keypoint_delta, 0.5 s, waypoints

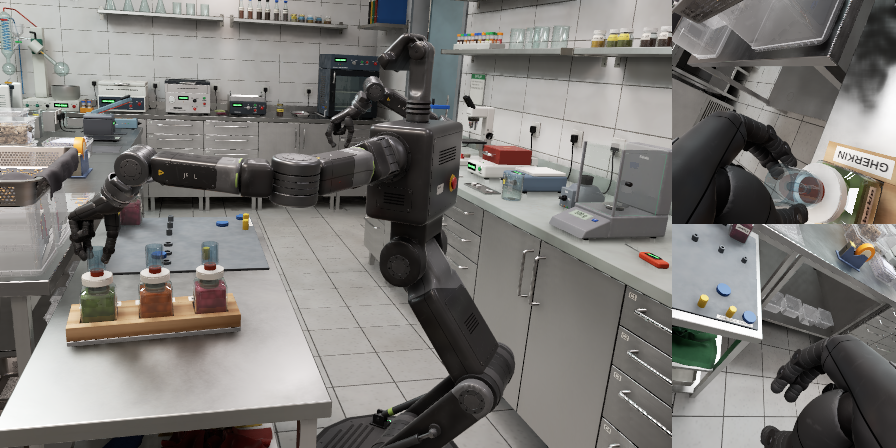R 28 282 2101, 0 100 0, -97 0 24, 30, tips 15 25 125, 24 69 126, 6 69 125, -10 40 66, -21 39 60. L -473 408 1169, -5 99 -13, 93 0 -37, 30, tips 15 -23 124, 24 -69 125, 6 -68 125, -10 -43 56, -22 -42 51. Base. Camera 585, 1 26 96, 100 -5 0

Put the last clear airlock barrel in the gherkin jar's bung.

R500500500504500499496500501t500500500i500500500m500500500r500501499l500500500 L498499499519500495489501508t500509500i500490500m500488500r500501504l500501503 B500500500
